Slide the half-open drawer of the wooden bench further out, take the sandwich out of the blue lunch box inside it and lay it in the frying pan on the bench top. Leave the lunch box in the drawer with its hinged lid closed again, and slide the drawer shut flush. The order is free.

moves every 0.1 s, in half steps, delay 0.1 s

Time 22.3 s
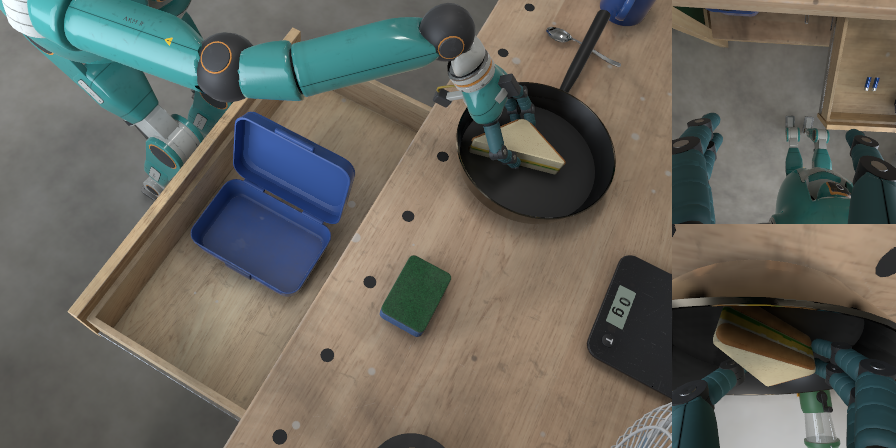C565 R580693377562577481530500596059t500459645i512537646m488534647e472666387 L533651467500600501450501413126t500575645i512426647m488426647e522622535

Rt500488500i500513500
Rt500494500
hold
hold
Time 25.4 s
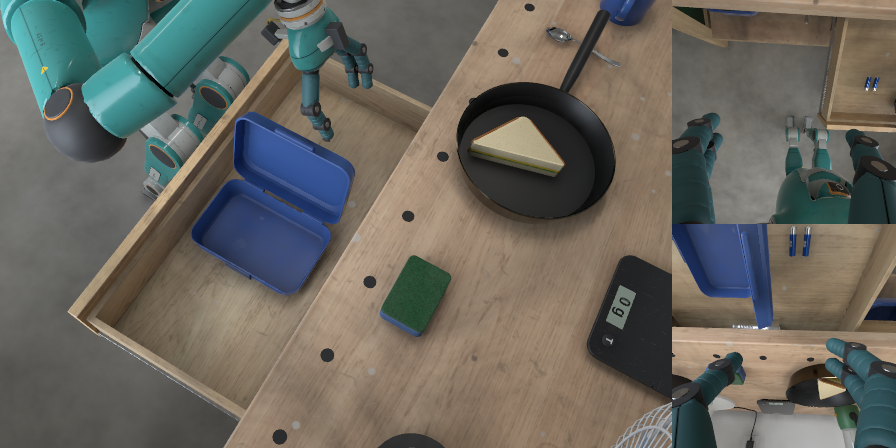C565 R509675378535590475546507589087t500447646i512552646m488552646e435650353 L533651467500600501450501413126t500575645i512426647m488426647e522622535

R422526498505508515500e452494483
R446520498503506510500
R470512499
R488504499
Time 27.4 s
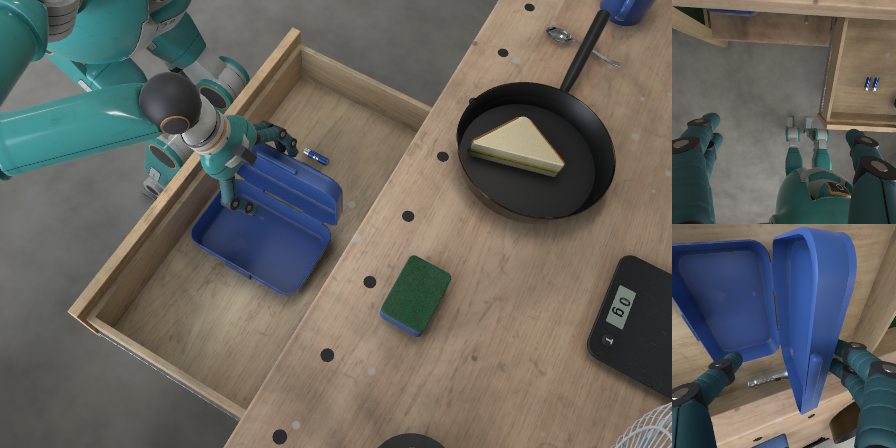C565 R484700361544589511547467581088t500447646i512552646m488553646e386654344 L533651467500600501450501413126t500575645i512426647m488426647e522622535

R471532449530500483500
R473540451524500486500
R477546455517500490500
R481546466511500493500
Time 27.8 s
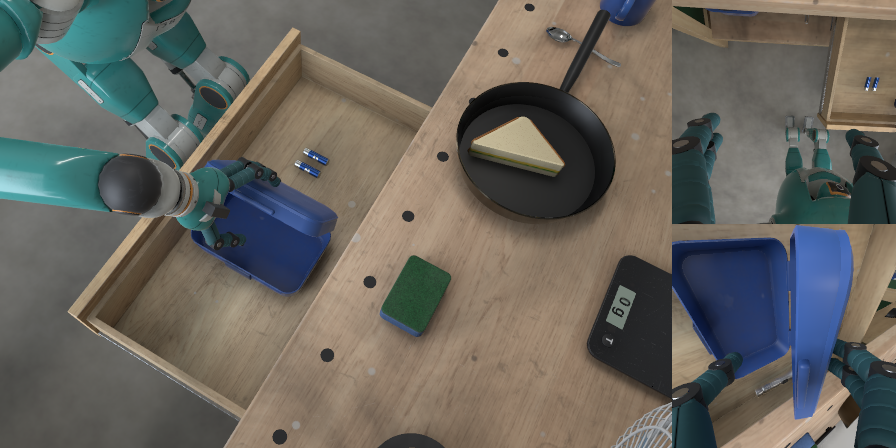C565 R478707350554580527542446573088t500447646i512552646m488553646e374650348 L533651467500600501450501413126t500575645i512426647m488426647e522622535

R484544476504500496500
R490538483502500498500
R493534489
R497532494
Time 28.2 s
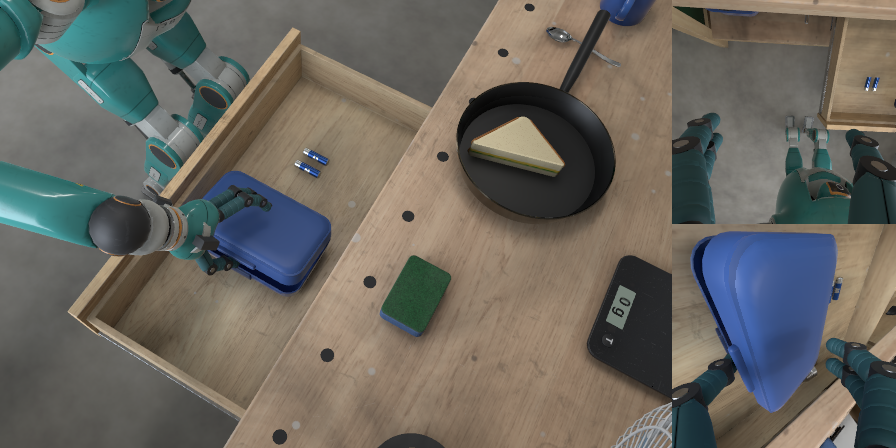C565 R475716345556577530541442570088t500447646i512552646m488553646e373651348 L533651467500600501450501413126t500575645i512426647m488426647e522622535

R495530493
R491522487
R490516483t500499500
R488490479
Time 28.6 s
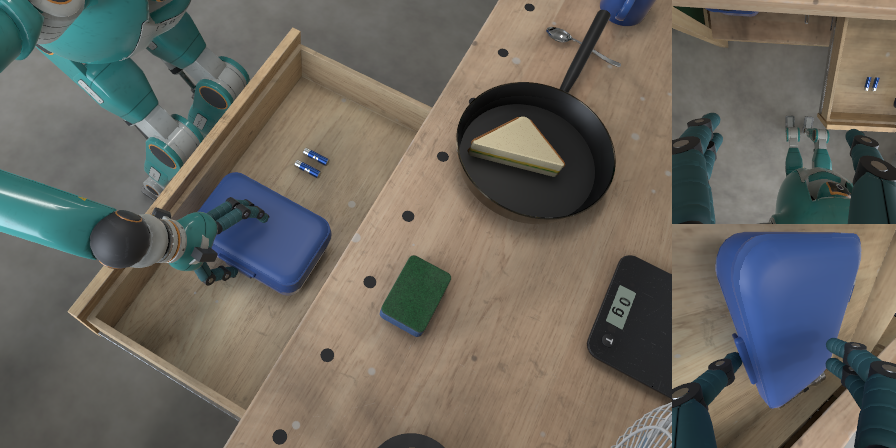C565 R473722343556577530541442571088t500447646i512552646m488553646e374652348 L533651467500600501450501413126t500575645i512426647m488426647e522622535

R488466481
R492440485
R497428494
R498436498
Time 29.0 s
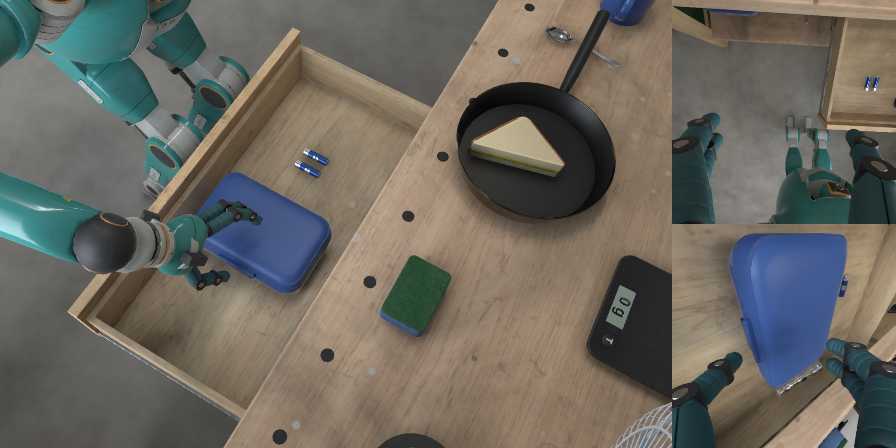C565 R471713339556577530541442571088t500447646i512552646m488553646e372650349 L533651467500600501450501413126t500575645i512426647m488426647e522622535

R498454500
R500476500
R500492500
hold
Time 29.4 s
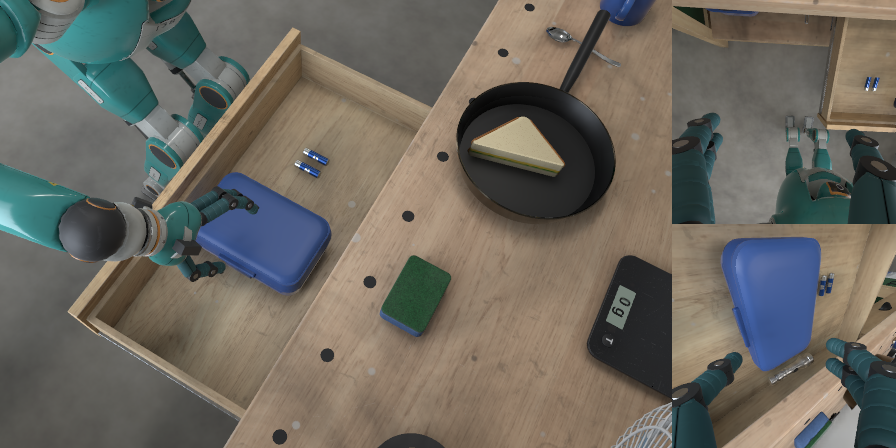C565 R471705339556577530541442571088t500447646i512552646m488553646e371648350 L533651467500600501450501413126t500575645i512426647m488426647e522622535

hold
R492500503497498506500
R483500506493498511500
R469498511490496519500
R458498516487494525500e489498505
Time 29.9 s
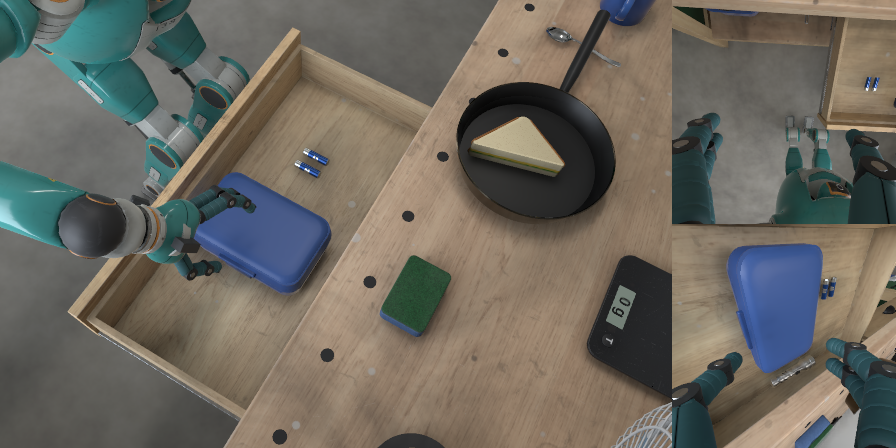C565 R469705340553580529543446572088t500447646i512552646m488553646e370647351 L533651467500600501450501413126t500575645i512426647m488426647e522622535

R452498517483494528500
R450498519483492530500
R446500520483492532500
R448498521483494532500
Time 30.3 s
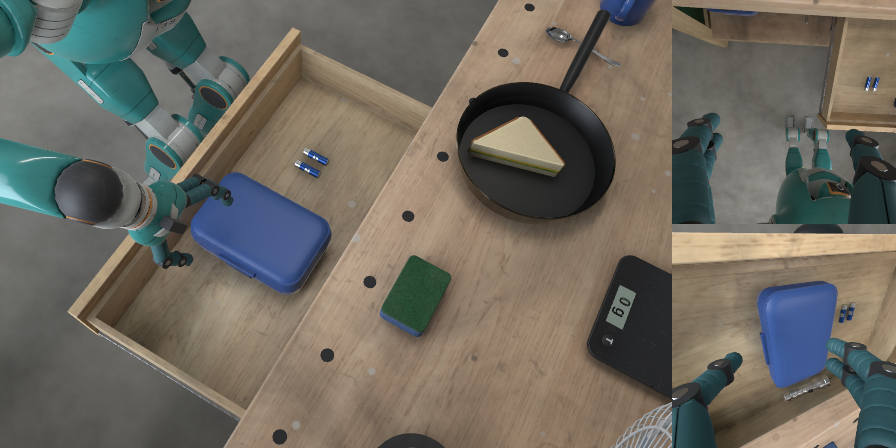C565 R459704343535591521548463580088t500447646i512552646m488553646e368646352 L533651467500600501450501413126t500575645i512426647m488426647e522622535

R448498521483494532500
R445500522483492532500
R437502526487494525500
R426502530492496517500
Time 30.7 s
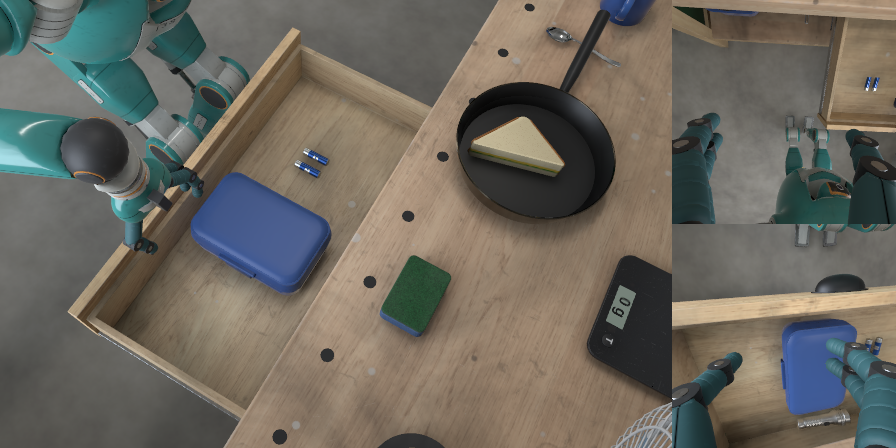C565 R447704348511599510550486586088t500447646i512552646m488553646e367645353 L533651467500600501450501413126t500575645i512426647m488426647e522622535

R414502537
R409510541e426462571
R424538534e441474560
R447566525e468486537
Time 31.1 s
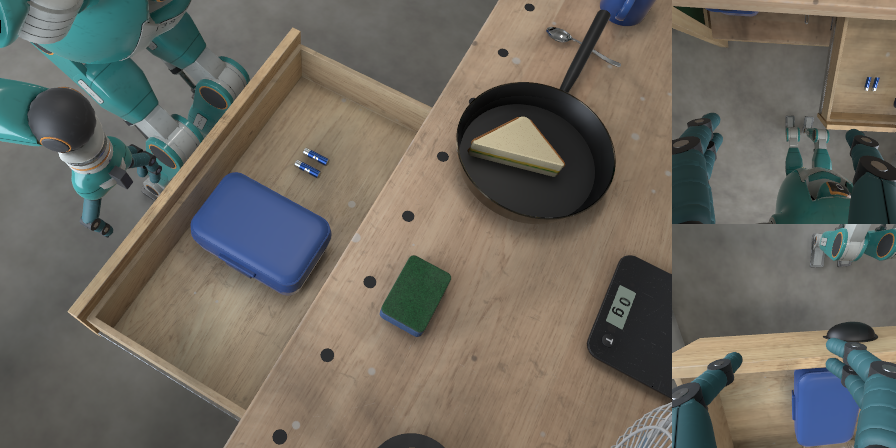C565 R429705355504600506549493587088t500447646i512552646m488553646e354637364 L533651467500600501450501413126t500575645i512426647m488426647e522622535

R475584511e497496506
R498584500e520506480
R519560490
R532530483
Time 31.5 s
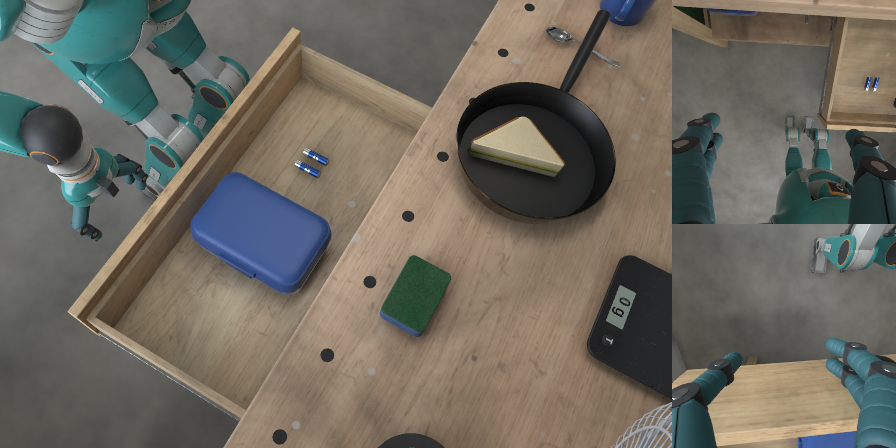C565 R422722358504600506549493587088t500447646i512552646m488553646e352636367 L533652467500600501450501413126t500575645i512426647m488426647e522622535

R539512478498500498500
R543504474495500493500
R551504471490502485500
R560506466484502476500
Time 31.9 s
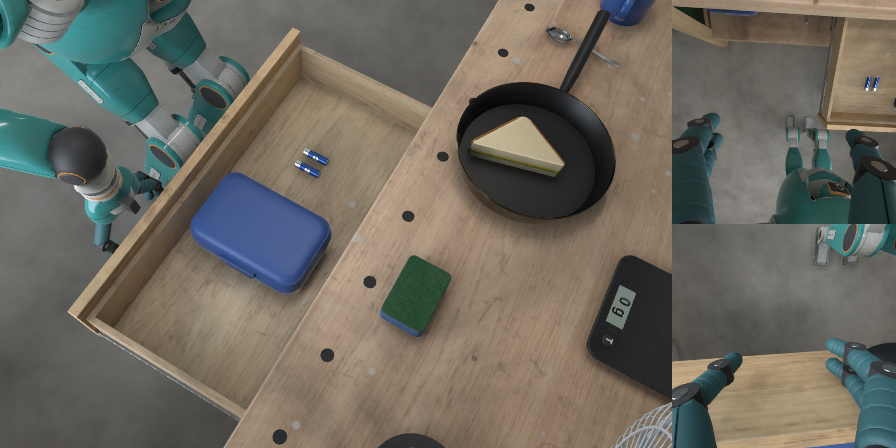C565 R430726354505600505549493587088t500447646i512552646m488553646e358640360 L533651467500600501450501413126t500575645i512426647m488426647e522622535

R573506457479504470500
R577510456479504470500
R577510456477504467500m500499501
R575510456477504467500
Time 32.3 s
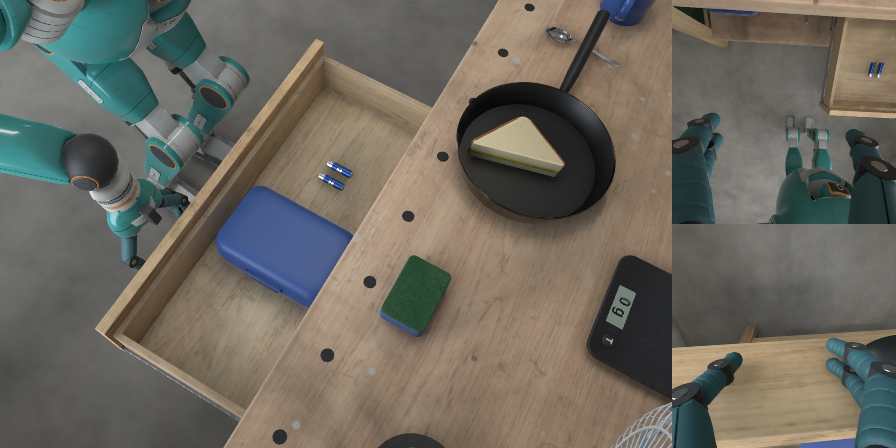C565 R444727346524597493548495587088t500447646i512552646m488553646e361641357 L533651467500600501450501413126t500575645i512426647m488426647e522622535

R575510458479504470500
R575510456479504470500m500498501
R575510456477502467500
R575510456477502467500
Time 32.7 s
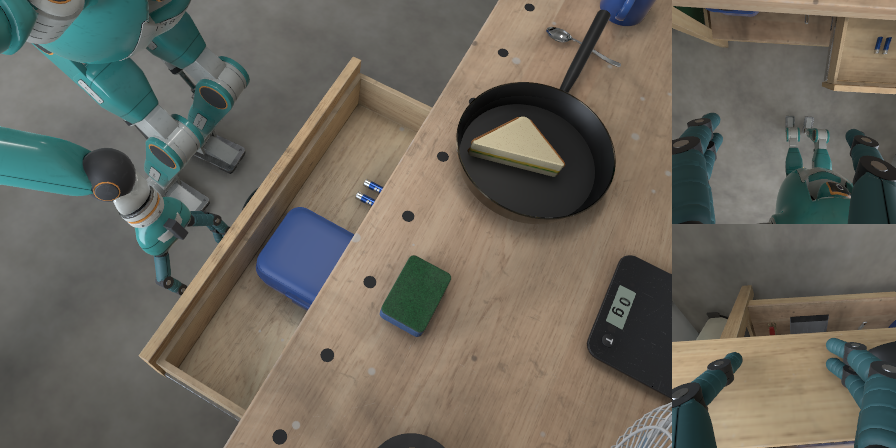C565 R460729337545586478548497587088t500447646i512552646m488553646e367646353 L533651467500600501450501413126t500575645i512426647m488426647e522622535

R575510458479504470500m500497501
R571510459479504472500
R553506469484502480500m500497501
R530504481491502489500
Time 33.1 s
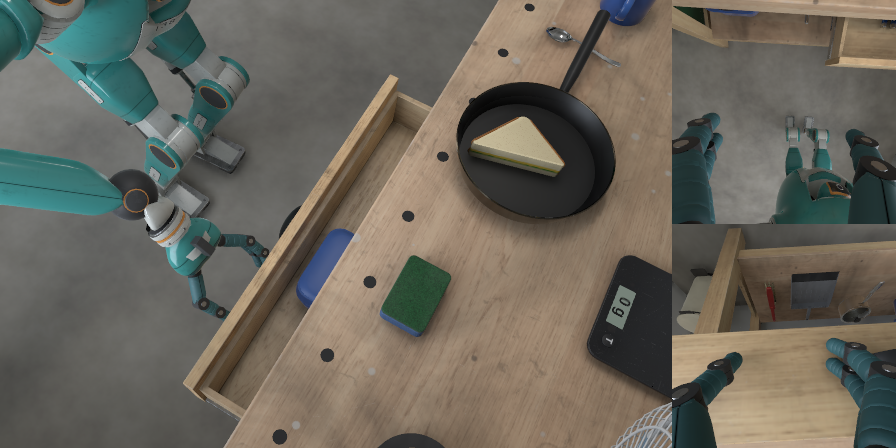C565 R476731328563569466549499587088t500447646i512552646m488553647e374654347 L533651467500600501450501413126t500575645i512426647m488426647e522622535

R519500488495502491500m500498500e507526493
R519502490495502493500e497536494
R519502488495502491500e497542494
R518502486495504491500e497542494
